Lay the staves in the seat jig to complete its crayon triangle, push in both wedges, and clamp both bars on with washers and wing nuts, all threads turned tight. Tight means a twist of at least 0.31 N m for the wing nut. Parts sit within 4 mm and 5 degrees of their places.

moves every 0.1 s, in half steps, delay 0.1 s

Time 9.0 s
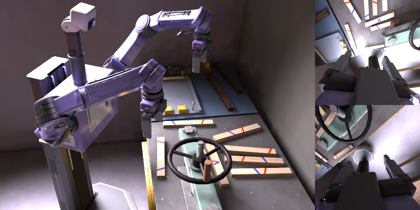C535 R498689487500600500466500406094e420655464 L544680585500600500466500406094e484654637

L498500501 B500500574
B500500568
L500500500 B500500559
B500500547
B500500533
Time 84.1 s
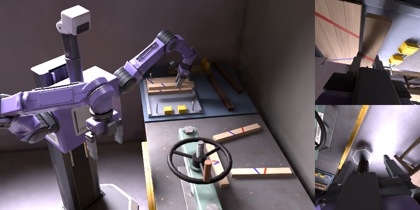C535 R458688457500600500432500426094e378655466 L526778699466594496512500401037e510676642

L500578496502500499500
L499560498
L499544498
L499528498
L500520500500500500510
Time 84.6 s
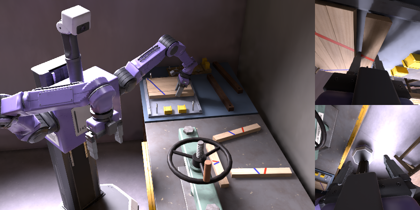C535 R458688457500600500432500426094e378655466 L526792698466594496512500401037e511685647

L500510500500500500508
hold
hold
L497500499
L489496498509500501500
L477490496518500502500
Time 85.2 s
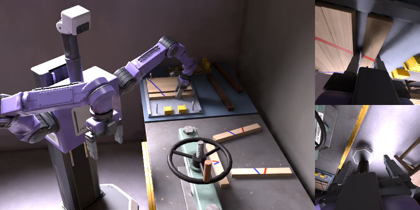C535 R458688457500600500432500426094e378655466 L526794698466594496512500401045e512686647

L457482493533500503500e503446456
L441476490543500505500e501436446
L442476494540500504500
L456480504531502503500
L473488519
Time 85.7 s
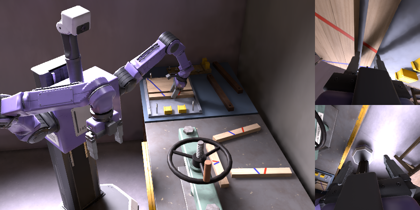C535 R458688457500600500432500426094e378655466 L518791697464592516512521403045e512677639

L485496529510500503500
L492498531
L495500526
L497500516500500500500
hold
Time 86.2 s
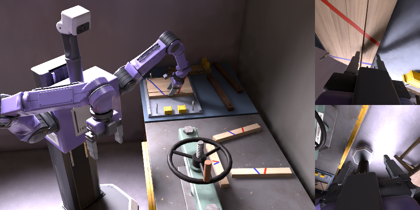C535 R458688457500600500432500426094e378655466 L515789702463590523511529405045e513677638

hold
hold
hold
L501494502
L500488500
L500474496500502500500
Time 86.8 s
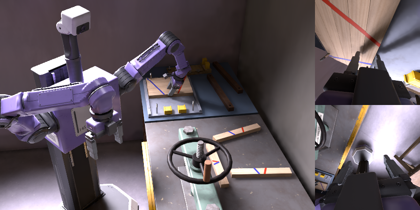C535 R458688457500600500432500426094e378655466 L515789702463590523511528405045e512677639

L501460491500508500500
L500450478499528498500
L500446461499550496500
L502456437496576495500
L505468417494596496519
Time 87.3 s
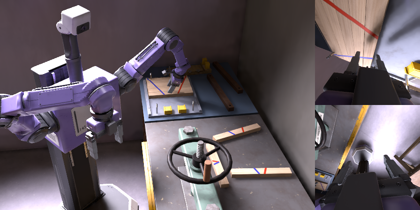C535 R458688457500600500432500426094e378655466 L515781698469591528495528404045e508666632

L506480402492610496500
L505486395492616496500
L507490393490618497500
L507492393491618499500
L508492397492618501500
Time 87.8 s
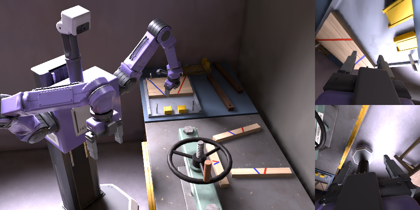C535 R458688457500600500432500426094e378655466 L516777679497593537430525433064e498652621

L508492403492614501500
L510492419493600503500e448472503
L508494437493582503500e459480505
L506496448494570502500e476488498
L505496451495568504500e493494481
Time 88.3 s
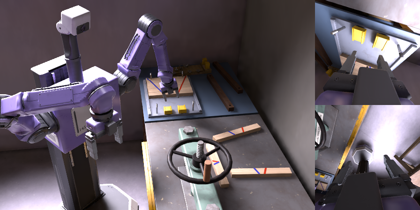C535 R458688457500600500432500426094e378655466 L518775663518594528403522490064e490647619

L507494444495584504500e519500448
L508492437494600507500e545514415
L509492433495612508500e558526399
L511492432495616510500e547526416
L515492437497618510500e530518444
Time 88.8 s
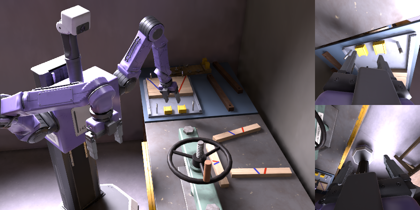C535 R458688457500600500432500426094e378655466 L519774651527596510414519546064e494647608

L521492441499618509500e517512466
L527492447501618508500
L535492451503618507500
L543490454505618507500
L548490458505618507500e516514475
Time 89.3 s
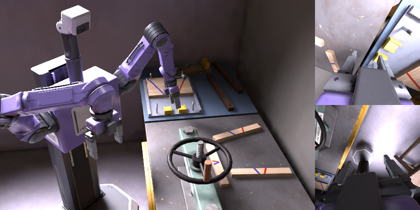C535 R458688457500600500432500426094e378655466 L525772639518598489482515597064e499651598

L554490462507618506500e518518474
L560490467506618504500e521520475
L567490468508618504500e520520480
L573490468509616501500e521520481
L581490465508616499500e522520483
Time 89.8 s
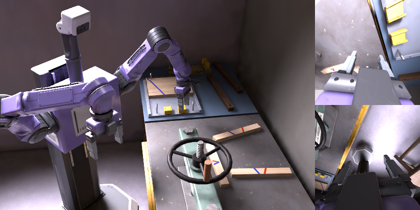C535 R458688457500600500432500426094e378655466 L536770631503599485560511579064e502654593

L587492463507616497500e521520488
L594490460507618497500e521518499
L602490457507618495500
L612490451506618493500
L620490449506616493500
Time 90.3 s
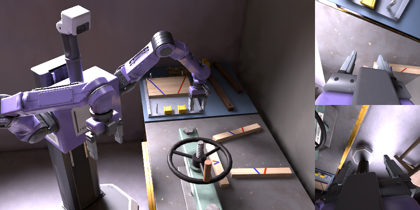C535 R458688457500600500432500426094e378655466 L555768624494600492599507510064e507658592

L624492445505616492500
L627492441503616490500
L627494441501616491500
L624498443501612491500
L609508450499598492500
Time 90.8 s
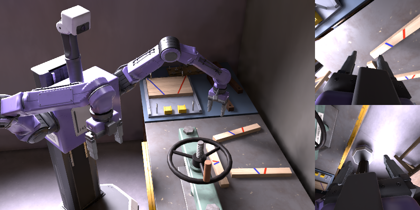C535 R458688457500600500432500426094e378655466 L577767613495600499580503441064e513665593

L589518458499580492500
L558526474498552494500
L533524485499530496500
L512518493
L505512496
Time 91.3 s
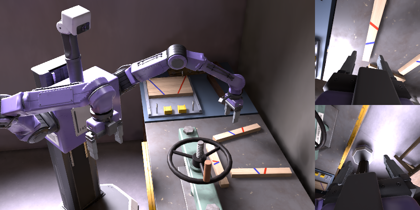C535 R458688457500600500432500426094e378655466 L594771606499600500539501408064e521676596

L502506499499500498500
L500504500
hold
hold
hold
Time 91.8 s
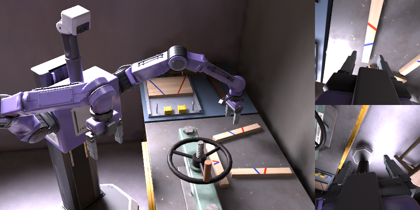C535 R458688457500600500432500426094e378655466 L595772605500600500538500407064e521676596

L500512500
L499530498
L499560498e515536490
L499586496
L501604497500498500500
L501608497
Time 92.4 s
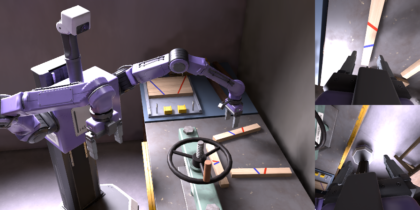C535 R458688457500600500432500426094e378655466 L594782605500600500538500408064e524684595

L499596498
L499576498
L500550500
L499528498
L500514500
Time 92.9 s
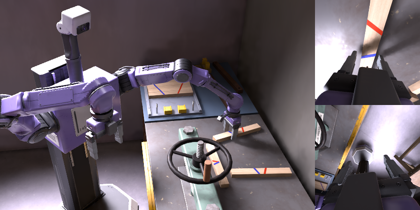C535 R458688457500600500432500426094e378655466 L595798605500600500539500408064e528694595

hold
hold
L500500500500500500460
L500498500500500500460
L500498500500500500460
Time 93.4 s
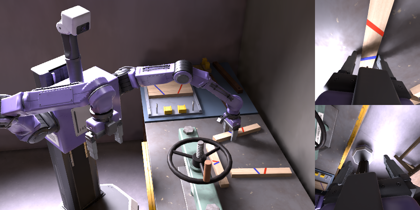C535 R458688457500600500432500426094e378655466 L595799605500600500539500408037e528694595

L500498500500500500490
L500498500500500500490
L500498500500500500490
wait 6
L497498499
hold
hold
hold
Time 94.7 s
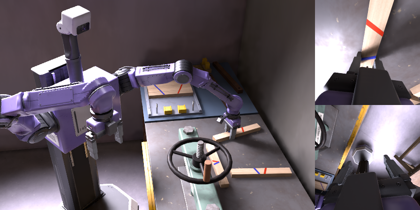C535 R458688457500600500432500426094e378655466 L594799605500600500539500408037e528694595

hold
L500494500
L500488500
L498476501
L495462504
L482442515500502500500
L469424531500504500500
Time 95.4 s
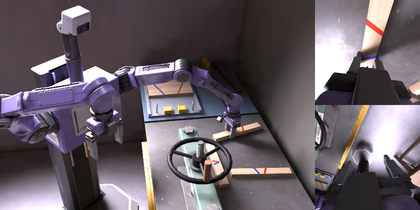C535 R458688457500600500432500426094e378655466 L594796605500600500539500408037e527690595

L448410549500506500500
L429404567500506500500
L412406584500508500500
L401410595500508500500e433394538
L395416601500510500500
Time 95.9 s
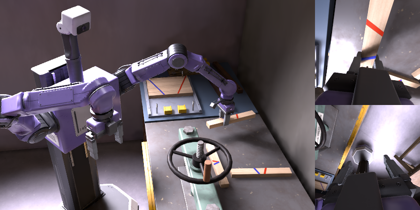C535 R458688457500600500432500426094e378655466 L584780614500600500535499407037e520673600

L389422604501510502500
L388430606501510502500
L385438609501510502500
L383448610501510502500e436446522
L380460613501510502500e452462497
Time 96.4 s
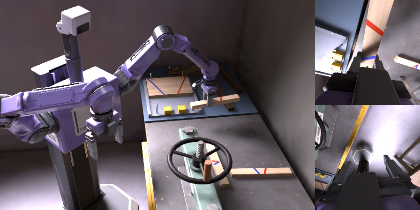C535 R458688457500600500432500426094e378655467 L561764637500600499528499404037e502653611

L378472614502510499500e473478478
L380482613502510499500e492492478
L379494616502512499500e505502492
L380504618502512499500e517512511
L380516618501512502500e524520529
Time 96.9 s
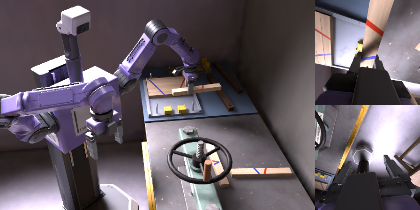C535 R458688457500600500432500426094e378655466 L537760660500600499521499402037e499651609

L382526613501510502500e530528544
L388538606503510501500e533536558
L396546599502508499500e535542564
L415548581502508499500e532544563
L436548563e532546552
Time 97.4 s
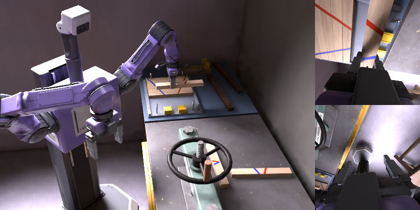C535 R458688457500600500432500426094e378655466 L516765680500600499514499401037e504656618

L461540538e526536535
L480530520
L491518510
hold
L498504501
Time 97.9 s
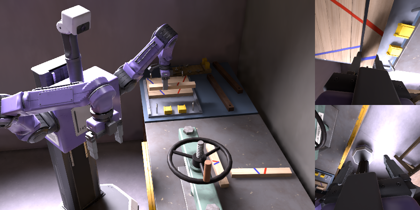C535 R458688457500600500432500426094e378655466 L507773688500600499512499401037e509663626

hold
hold
hold
L499512496
L500528494501500502500
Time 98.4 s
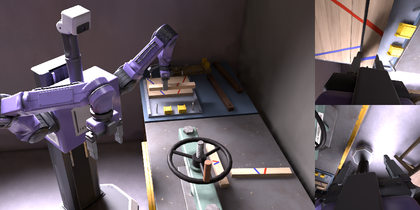C535 R458688457500600500432500426094e378655466 L507774688500600500512500401037e509663626

L498556490
L500576489501500504500
L498582490
L499576492
L498560494
